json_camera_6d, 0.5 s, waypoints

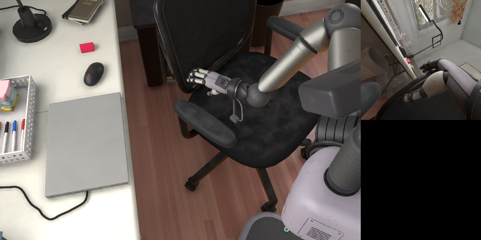R 64 -110 1165, -48 2 88, -75 -52 -40, 74, tips 12 -4 105, 18 82 105, 3 83 106, -10 83 102. Camera 1658, -5 -57 -82
{"arm": {"position": [0.064, -0.110, 1.165], "rotation": [-0.449, 0.854, -0.263, -0.753, -0.520, -0.404], "gripper": 0.074, "thumb": [0.012, -0.004, 0.105], "index": [0.018, 0.082, 0.105], "middle": [0.003, 0.083, 0.106], "ring": [-0.010, 0.083, 0.102]}}

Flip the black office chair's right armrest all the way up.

{"arm": {"position": [0.210, 0.017, 1.182], "rotation": [-0.402, 0.820, -0.407, -0.413, -0.559, -0.719], "gripper": 0.074, "thumb": [0.013, -0.004, 0.105], "index": [0.018, 0.083, 0.105], "middle": [0.003, 0.083, 0.106], "ring": [-0.011, 0.083, 0.102]}}
